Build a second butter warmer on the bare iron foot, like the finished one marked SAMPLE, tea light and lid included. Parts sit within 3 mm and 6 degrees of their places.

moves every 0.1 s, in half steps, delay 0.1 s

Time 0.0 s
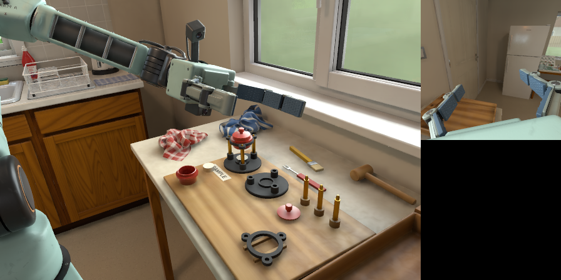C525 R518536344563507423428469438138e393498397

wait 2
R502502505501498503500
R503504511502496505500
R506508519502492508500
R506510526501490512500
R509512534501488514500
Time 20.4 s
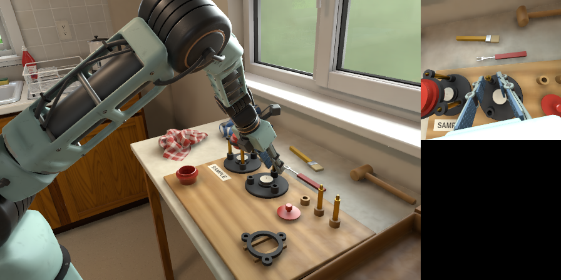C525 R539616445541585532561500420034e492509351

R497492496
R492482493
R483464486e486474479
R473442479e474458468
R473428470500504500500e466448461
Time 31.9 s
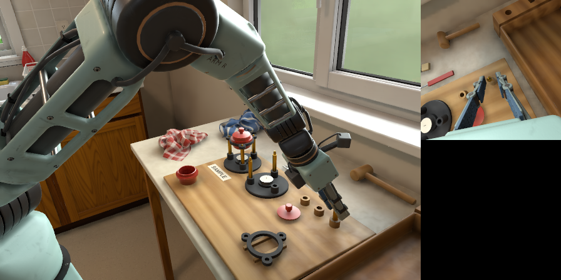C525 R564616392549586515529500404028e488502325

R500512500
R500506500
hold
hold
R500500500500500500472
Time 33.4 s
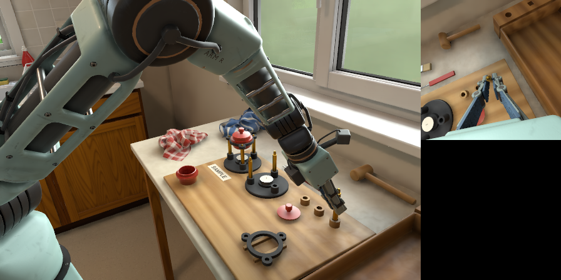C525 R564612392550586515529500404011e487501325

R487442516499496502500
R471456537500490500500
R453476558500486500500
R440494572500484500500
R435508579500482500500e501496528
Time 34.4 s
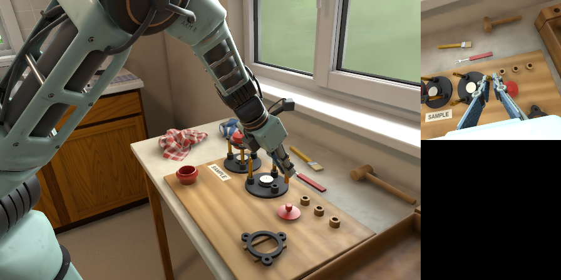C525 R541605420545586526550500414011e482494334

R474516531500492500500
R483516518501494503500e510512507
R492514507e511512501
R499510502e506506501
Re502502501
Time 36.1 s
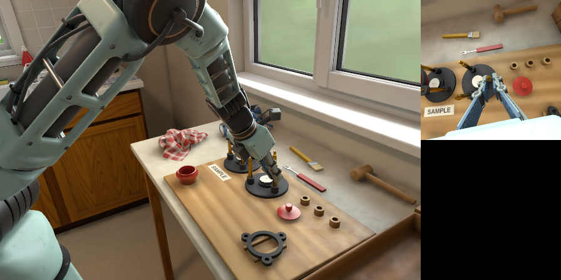C525 R535613426543586528555500416011e485498340

R500508500
R500510500
R500510500
R500508500
hold
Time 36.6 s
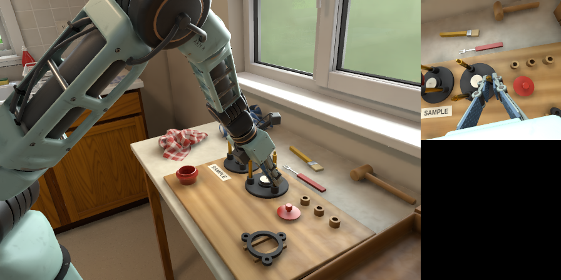C525 R535615426543586528555500416011e486499341

hold
R501500498500500500523
hold
hold
hold
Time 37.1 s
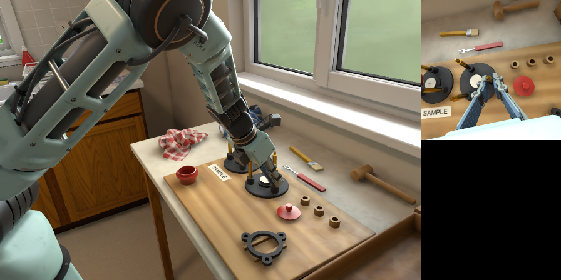C525 R535616426543586528555500416019e486500341

hold
hold
R498498499
R495490497
R488476493e488486484
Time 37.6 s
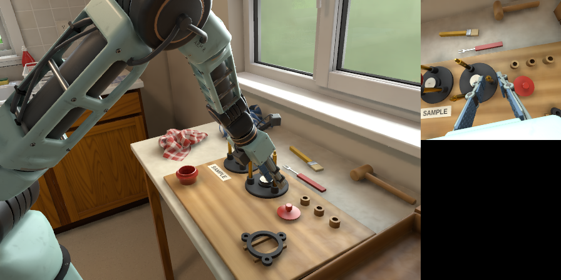C525 R535616426543586528555500416034e486499341

R478456486
R470442479
R469442474
R470452463499502502500
R473476440501504503500
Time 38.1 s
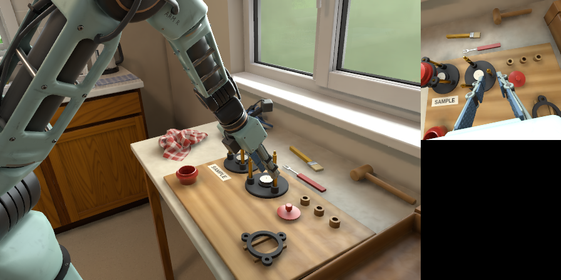C525 R529604421544585528555499416034e477490335

R477500420499506502500e455468462
R481518408499506502500
R485530410499506502540
R488538412499508502540
R490542413498508504540e496500470
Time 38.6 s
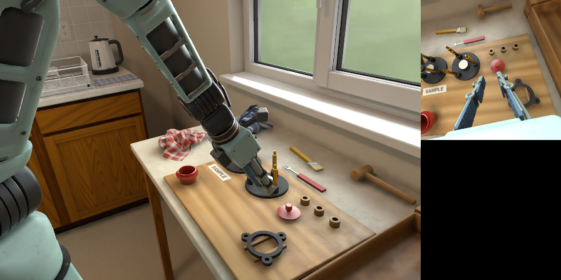C525 R523604400544586526551500414034e464481326

R493542424498506504540e509510462
R494538435499504502540
R494534452500504500530
R497528464498504499500
R499520477
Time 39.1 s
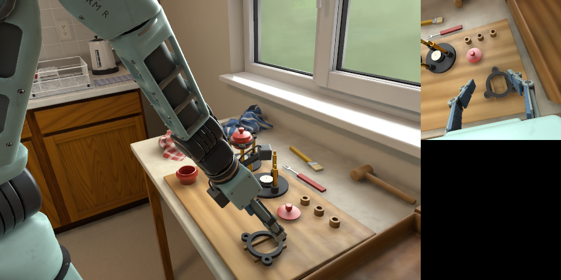C525 R521615380544587523546501411096e466484316

R499514488499502502500
hold
R500502500
R500500500
hold
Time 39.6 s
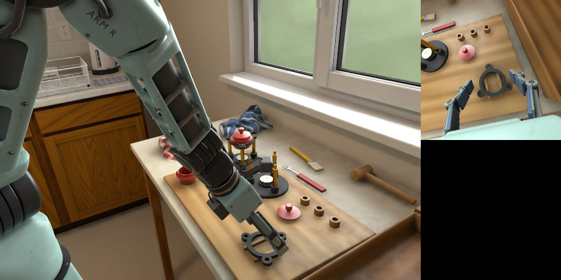C525 R521618377544587522545500411098e468486313

R500500500500500500495
R500506500
R498512499498498499500
R498520499
R498524499
R500522500
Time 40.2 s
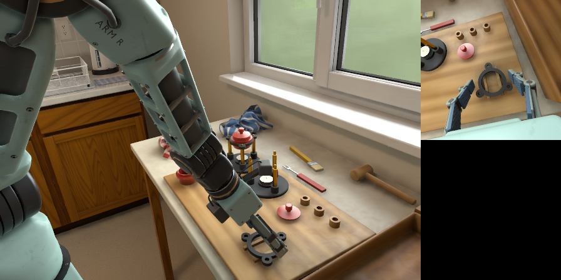C525 R521620377544587522546499411093e471489312

R500514500
hold
hold
hold
R500500500499500502477
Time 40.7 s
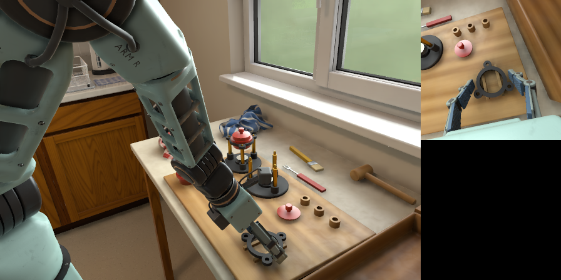C525 R521624377544587522545500411093e475492311

hold
R500500500500500500500
hold
R500500500
hold
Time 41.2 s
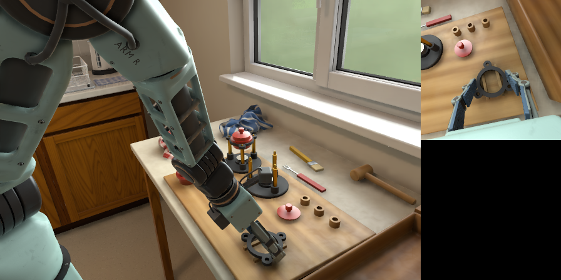C525 R521624377543587522546499411079e475492311

R502492501
R501478503
R503460515500496500500
R507440538500492500500e446448550
R511432560500488500500
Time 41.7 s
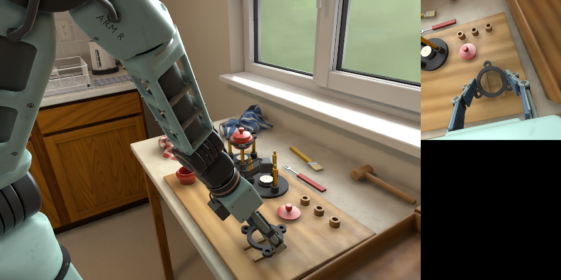C525 R521618379543588522547500412078e470487315

R515436581500484500500
R517448591500484500500e498496529
R518454596500482500500
R519462595503480499500
R519466599503480499500
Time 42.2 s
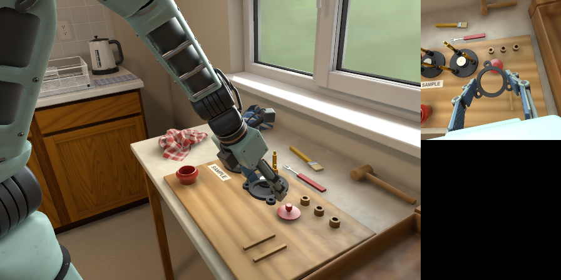C525 R526602402539588528560499420078e465482325

R519472599503482499500
R518478596503482499500
R517486586501482498500
R514492576501484498500
R512502561503488499500
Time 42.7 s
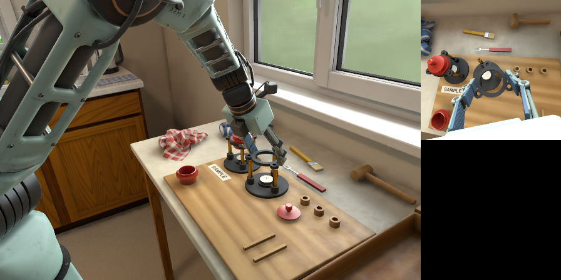C525 R531596428533588535573499432078e479492331

R508512543503492499500
R505516528
R501514512500498500500e514514508
R500508500
R501504498
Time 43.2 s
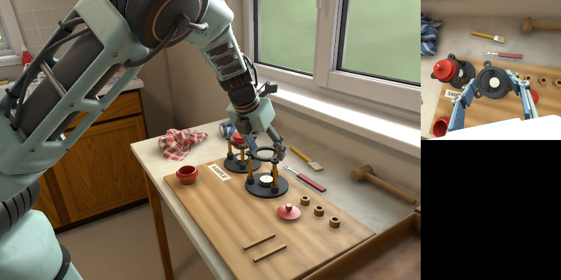C525 R532600437531587537577500436078e486498336

hold
hold
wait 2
R498502499
R498506499
R500508500
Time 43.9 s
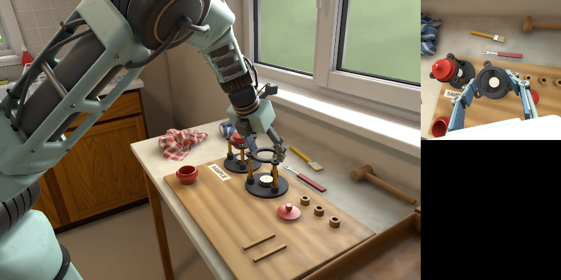C525 R532600437531587537577500436078e486499336

R500508500
R500506500
R500506500
R500508500
R500508500
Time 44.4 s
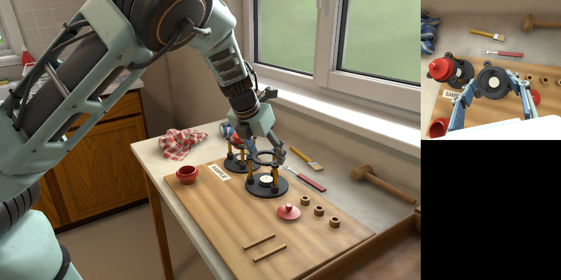C525 R532603437531587537577500436078e487500337

R501508498
hold
R500502500
hold
hold
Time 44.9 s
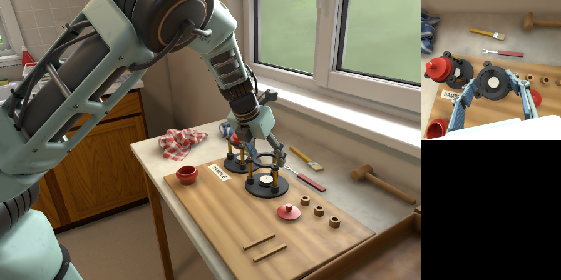C525 R532604437532587537577500436078e487500338

R500502500500500500515
hold
hold
hold
R500496500
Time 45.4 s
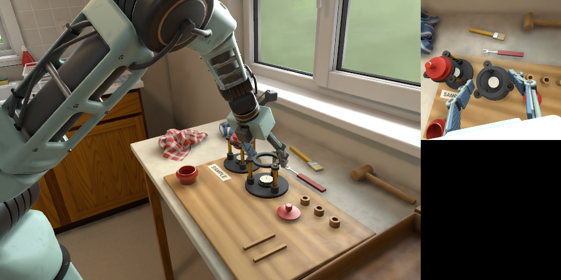C525 R532605437532587537577500436093e487500338

R497486501
R493474501500498500500
R472462505
R449454511500496500500
R424464518500494500500
